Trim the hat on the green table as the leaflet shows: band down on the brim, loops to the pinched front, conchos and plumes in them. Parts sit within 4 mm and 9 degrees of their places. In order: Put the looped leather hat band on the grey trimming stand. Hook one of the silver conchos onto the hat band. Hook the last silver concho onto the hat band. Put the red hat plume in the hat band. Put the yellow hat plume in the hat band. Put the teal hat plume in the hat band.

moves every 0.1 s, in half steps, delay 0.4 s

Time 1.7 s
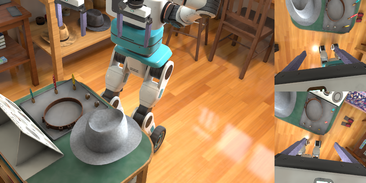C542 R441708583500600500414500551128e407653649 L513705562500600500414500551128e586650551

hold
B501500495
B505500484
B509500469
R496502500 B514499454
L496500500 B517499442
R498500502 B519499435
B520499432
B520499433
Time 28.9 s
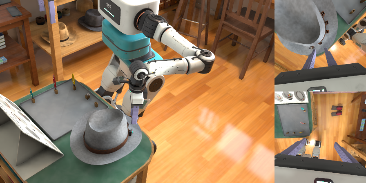C542 R406708612500600500444500583128e404653686 L517762501499600499489501599039e588701526

L441514589502474502500
L438516585502474502500
L434520582502474502500
L430522580502474502503e390472451
L427524575502474502500e373470458
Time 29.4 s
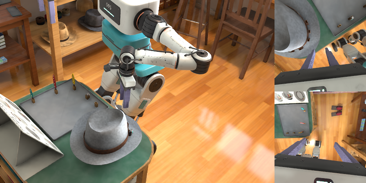C542 R406708612500600500444500583128e404653686 L504764526499600498465501594046e579698519

L425524569502474502500
L422528565502474502500
L418530561502474502500
L415534552500480502500
L418538540500486502500
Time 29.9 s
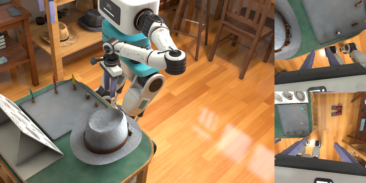C542 R406708612500600500444500583128e404653686 L485770547498600498443501582049e547691507

L437536524
L459530510502498502500
L478518504
hold
hold
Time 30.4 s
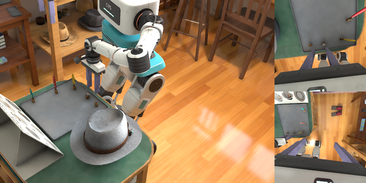C542 R406708612500600500444500583128e404653686 L464779560499600497430502572049e515693509

hold
hold
L498512500
L498524502
L498530500
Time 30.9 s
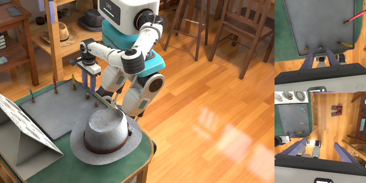C542 R406708612500600500444500583128e404653686 L462781560498600498430500571049e513695509

L498532500e494510501
L500530500
L500524500
hold
hold
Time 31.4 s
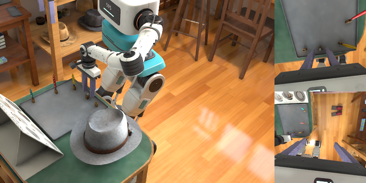C542 R406708612500600500444500583128e404653686 L461788560498600498430500571049e512697510

L500500500500500502460
L500500500500500500460
L500500500500500500460
hold
L500500500500500500468
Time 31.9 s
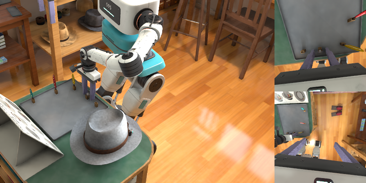C542 R406708612500600500444500583128e404653686 L461791560498600498430500571049e511699510

hold
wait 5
L500490500502500498500
L500478500504500496500
L500466500
L502454496
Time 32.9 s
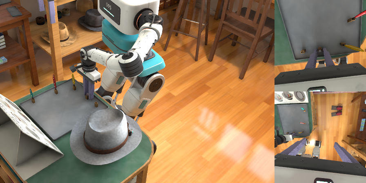C542 R406708612500600500444500583128e404653686 L461791560498600498430500571028e511699510

L516444481500500498500
L534440463500502498500
L551446445500504500500e592472485
L563452432500506500500e614478489
L569460424500508498500e621492497
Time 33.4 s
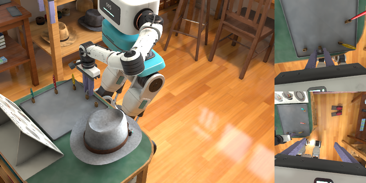C542 R406708612500600500444500583128e404653686 L462782559499600499430500571028e516694509

L572466422500508496500e618504507
L572470420498506498500e617512517
L572472418498506498500e608512526
L572476418498508498500
L572480416498508498500
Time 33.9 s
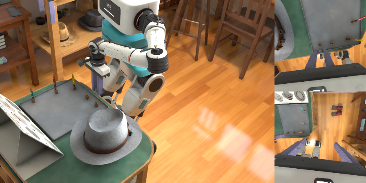C542 R406708612500600500444500583128e404653686 L477768542499600500434499575028e547690507

L572484414498508498500
L571488412498508498500
L569494412498506498500
L564502418498504498500
L546514436498502498500
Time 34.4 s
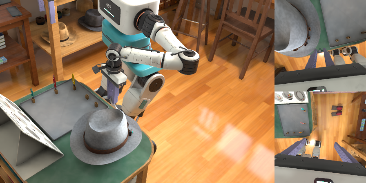C542 R406708612500600500444500583128e404653686 L497761520499600500439499580028e575696517

L526520456
L510516477
hold
hold
hold
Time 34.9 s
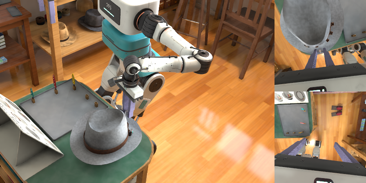C542 R406708612500600500444500583128e404653686 L513762499499600500443499582028e584699523

hold
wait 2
L498512500
L498522500
L500524500
L500520502
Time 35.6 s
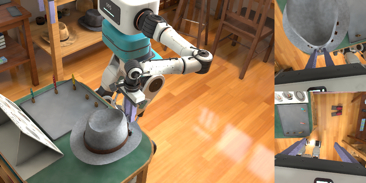C542 R406708612500600500444500583128e404653686 L513763498500600500443500582028e584699523

L500520502
L500522502
L500522502
L500520502
L500514500
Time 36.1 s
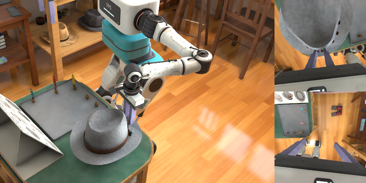C542 R406708612500600500444500583128e404653686 L513768498500600500443500582028e584699523

hold
hold
hold
L502502500500500500511
hold
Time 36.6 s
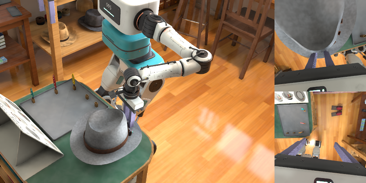C542 R406708612500600500444500583128e404653686 L513773498500600500443500582028e584699523

hold
hold
hold
hold
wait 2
L498492500
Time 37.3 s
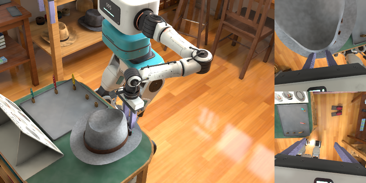C542 R406708612500600500444500583128e404653686 L513773498500600500443500582039e584699523

L498482500
L500470500
L500460504
L490456525500502500500
L477456550500506500500
L457462568502518500500
L441470575502528498496
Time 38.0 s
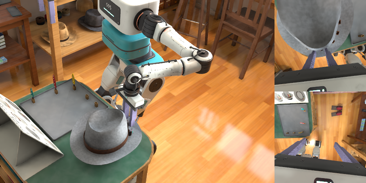C542 R406708612500600500444500583128e404653686 L513767499500600500443500582039e584699523

L431478572500534498500
L431484566500536500493
Re500500502 L432488562502538500500e427470465
L428488559502538500500
L424488557500538502497
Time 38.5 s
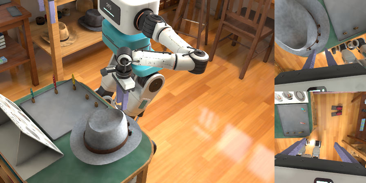C542 R406708612500600500444500583128e404653686 L500757516500600499460501592039e575696517

L426492557502538500494
L424492555502538500500
L422494555502538502500
L421496553502538502500e406474499
L423496551500538502500
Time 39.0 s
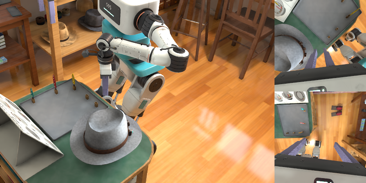C542 R406708612500600500444500583128e404653686 L480754533501600499496501600026e551687508

L421496549500538502500
L419498549502538502500
L419500547502536500500
L417500544500536502500
L415504544500538502500e416494536
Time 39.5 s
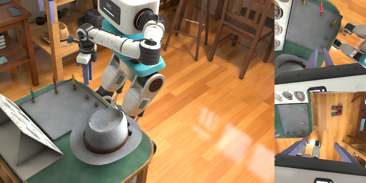C542 R406708612500600500444500583128e404653686 L459753547500600499532500595026e522681509

L412506542500536502500
L408510537500530502500
L408518534500522502500
L427522523500512502500
L453524510
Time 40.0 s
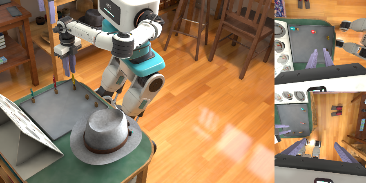C542 R406708612500600500444500583128e404653686 L435754560501600500564500577026e497681518

L478516500
hold
hold
hold
hold
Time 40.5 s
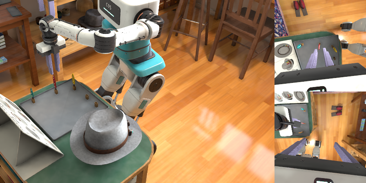C542 R406708612500600500444500583128e404653686 L419759565501600500572500570026e483685528

L498516500
L498534502
L498546502
L500548500e496516502
L500544500
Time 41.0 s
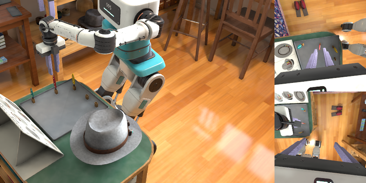C542 R406708612500600500444500583128e404653686 L418760565500600500571500570026e483686528

L500536500
L500520500
hold
L500500500
L500500500500500500474
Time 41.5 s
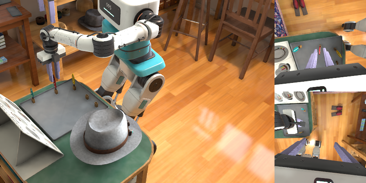C542 R406708612500600500444500583128e404653686 L418772566500600500571500570026e482691528

hold
hold
hold
hold
hold
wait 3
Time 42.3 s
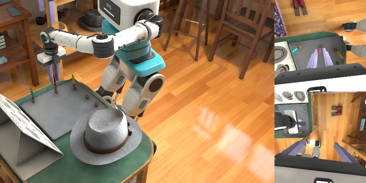C542 R406708612500600500444500583128e404653686 L418773565500600500571500570002e482692528

hold
L500490500
L500480500
L500466500
L504454498
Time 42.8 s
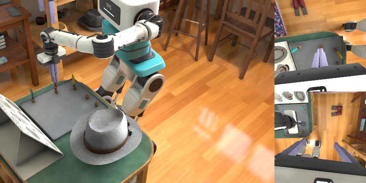C542 R406708612500600500444500583128e404653686 L418773566500600500571500570002e482692528

L519448488500498500500
L538448476500496500500
L558452463498492502500e558470459
L573460455496486502500e573468455
L581466449496480502500e583472456
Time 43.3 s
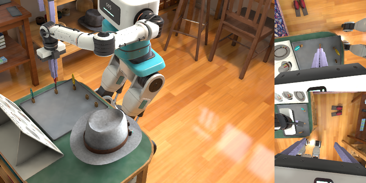C542 R406708612500600500444500583128e404653686 L420763564500600500571500570002e484687526

L583472448496478502500
L584476446496478502500
L584478446496478502500
L584480446496478502500
L586482444494478501500
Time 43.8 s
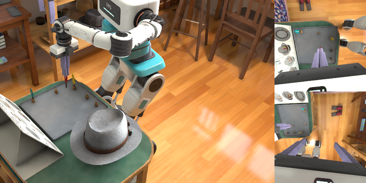C542 R406708612500600500444500583128e404653686 L440752552497600496560505580002e505680514

L586484442494478501500e599502489
L586486442494478499500
L586488444496476500500
L586490442494476499500
L586492440494478499500
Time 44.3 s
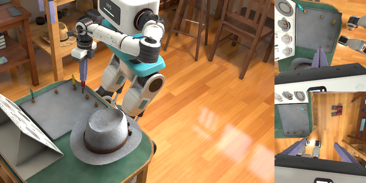C542 R406708612500600500444500583128e404653686 L463746537494599490542511590002e533680508

L584496438494480499500
L580502439494484499500
L574508443496488498500
L553514453498492498500
L529516467
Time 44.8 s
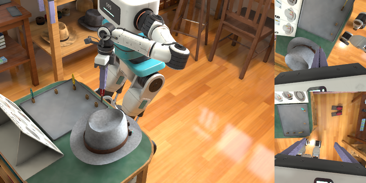C542 R406708612500600500444500583128e404653686 L486743521495599485522516596002e561688511

L512512483
L505506494
hold
hold
hold
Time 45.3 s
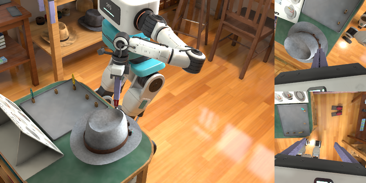C542 R406708612500600500444500583128e404653686 L499747510497599483516517597002e574695516

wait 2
L496508500
L494518499
L496520498500500498500
L498518498
L498518496
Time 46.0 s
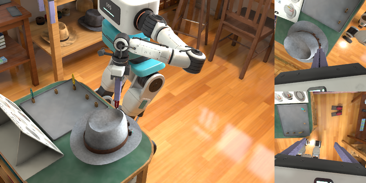C542 R406708612500600500444500583128e404653686 L499747510497598483516518597002e574695516

L500520496
L500522496
L500520496
hold
hold
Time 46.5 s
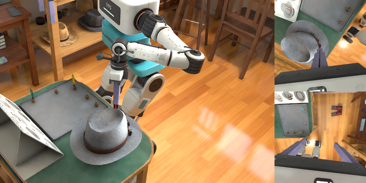C542 R406708612500600500444500583128e404653686 L498753509498599483516517597002e574695516

L500504498
hold
L500504498500500500512
hold
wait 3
L500498500
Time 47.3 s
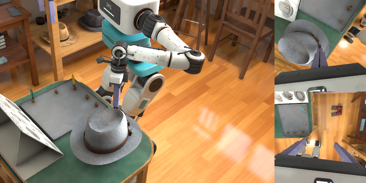C542 R406708612500600500444500583128e404653686 L498755508498598483516517597002e574695516

hold
hold
hold
L500486502
L499468506
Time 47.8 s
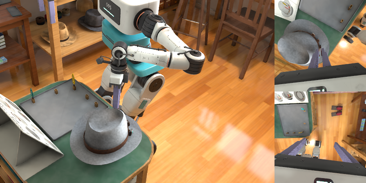C542 R406708612500600500444500583128e404653686 L498756508498598483516517597014e574696516

L501448510
L500436516
L487446533
L471464551500504500503
L454482566502512498500e446464477
L441496575506518499506e428456477
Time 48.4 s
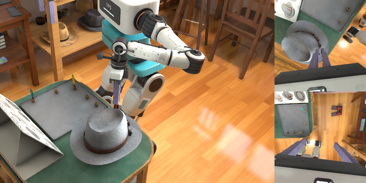C542 R406708612500600500444500583128e404653686 L498747510498598483516518597014e573694516

L432506578508522499500e418460478
L430514578508524499506e413466482
L430518578508526499500e407466489
L431520576508526499500e402476495
L429522574508526499500e400484501
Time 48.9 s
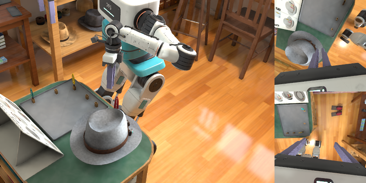C542 R406708612500600500444500583128e404653686 L487740526497599485526515595020e556684510

L429526574508524499500e399490506
L429528574508524499500e398496512
L429530574508526499500e400502519
L429534572508526497500e401508525
L431538568508524497500e407514531
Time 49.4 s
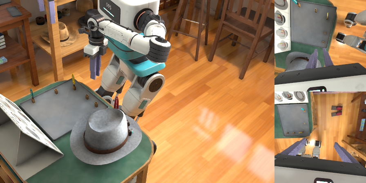C542 R406708612500600500444500583128e404653686 L468745547497600492549509587024e527678509

L434542564506520499500
L440544559504516500500
L458542542
L474536524502502502500
L487522509
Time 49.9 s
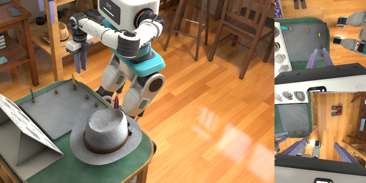C542 R406708612500600500444500583128e404653686 L449755567500600498567501574024e500680517

hold
hold
hold
hold
L498518500
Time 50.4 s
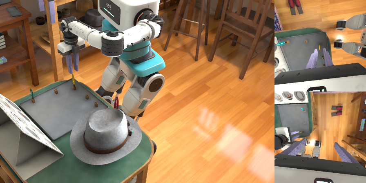C542 R406708612500600500444500583128e404653686 L441763575500600500571500570024e492684521

L498534502
L500544502
L500546500
L500542500
L500536500e494514503
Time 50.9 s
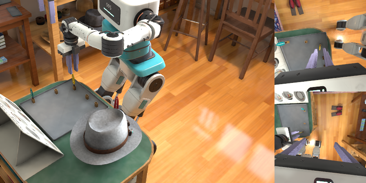C542 R406708612500600500444500583128e404653686 L440766575500600500571500570024e491686521

L500522500e496502504
hold
hold
L500498500500500500476
hold
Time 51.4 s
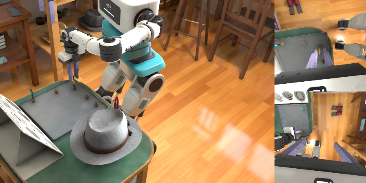C542 R406708612500600500444500583128e404653686 L441777575500600500571500570024e490691522

hold
hold
hold
hold
hold
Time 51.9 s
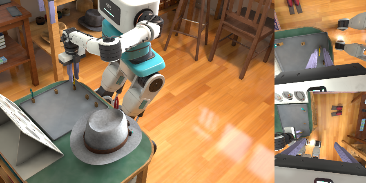C542 R406708612500600500444500583128e404653686 L440777575500600500571500570023e490690522

hold
L500492500
L500480500
L500464500
L502454496
L514446481500496500500
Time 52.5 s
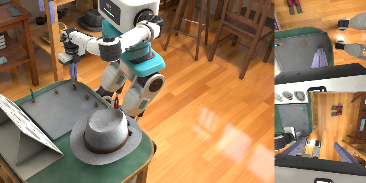C542 R406708612500600500444500583128e404653686 L440776575500600500571500570002e490690522

L528440462500490500500
L544444442498476502500
L555454427494464503500
L560462419494458503500e592478466
L560468415494456503500e597482471
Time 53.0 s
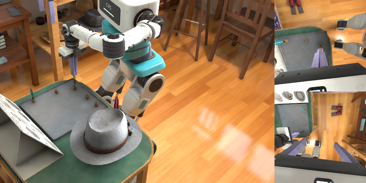C542 R406708612500600500444500583128e404653686 L444763571499600500569501573002e496684518

L562472414492454501500e597492477
L564476414492454499500e592500485
L564480414492454499500e593506489
L565482412492456499500e591510495
L565486410492456499500e586514500
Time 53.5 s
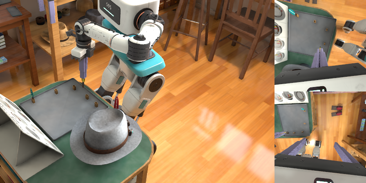C542 R406708612500600500444500583128e404653686 L460752549496600493535508593002e523679509

L565490410490456499500
L563498412492460497500
L556506415494470497500
L540514434496482498500
L524518458
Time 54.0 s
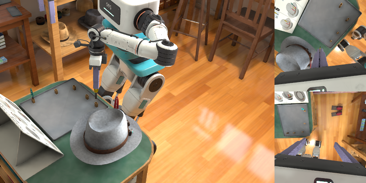C542 R406708612500600500444500583128e404653686 L478748524500599486493514599002e548683508

L510512479
L503504492
L500500498498500500500
hold
L500500500
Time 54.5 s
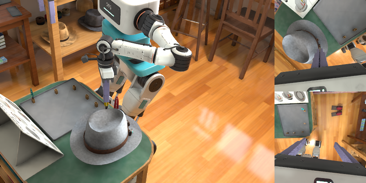C542 R406708612500600500444500583128e404653686 L487751509504599484478517596002e559688510

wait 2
L498510498
L496518496500500498500
L498520496
L500518496
L500518496
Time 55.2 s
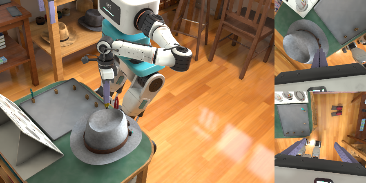C542 R406708612500600500444500583128e404653686 L487751509504598483478517596002e559689510

L500520496
L500522496
L500518496
L502510498
hold
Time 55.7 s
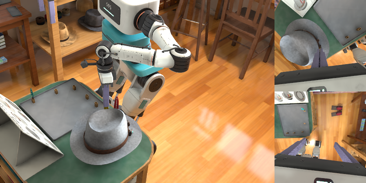C542 R406708612500600500444500583128e404653686 L487757508505598483479518596002e559690510

hold
L500502500500500500512
hold
hold
hold
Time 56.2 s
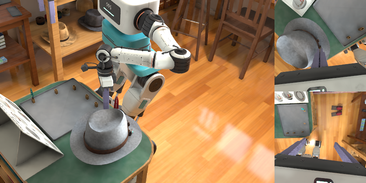C542 R406708612500600500444500583128e404653686 L487759507504598483479518596002e559690510

hold
hold
L500500500
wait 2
L500486502
L497470506
L497448510
L493434513e492478499
